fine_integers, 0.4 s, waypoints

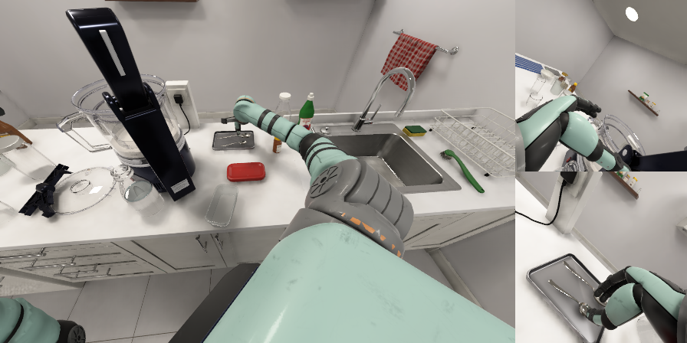R 549 -525 109, 9 5 -99, 75 -67 3, 20, tips 13 24 104, 18 56 105, 3 57 105. L 456 14 486, 38 -92 -12, -92 -39 8, 81, tips 13 10 103, 18 -89 104, 3 -89 105. Camera 55 -63 601, 41 -51 -76, -77 -64 2
54936,-52534,10948,-28497,-12770,-1572,2022,1273,2388,10392,1777,5620,10467,348,5721,10482,45554,1362,48621,16192,-9913,13656,8060,1269,1026,10333,1784,-8897,10428,341,-8946,10526

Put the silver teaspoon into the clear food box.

57319,-54115,5931,-28453,-13262,-13,2510,1257,2061,10446,1775,5852,10488,350,5784,10504,45584,1368,48627,16176,-9921,13655,8060,1268,1024,10334,1784,-8896,10429,341,-8945,10527
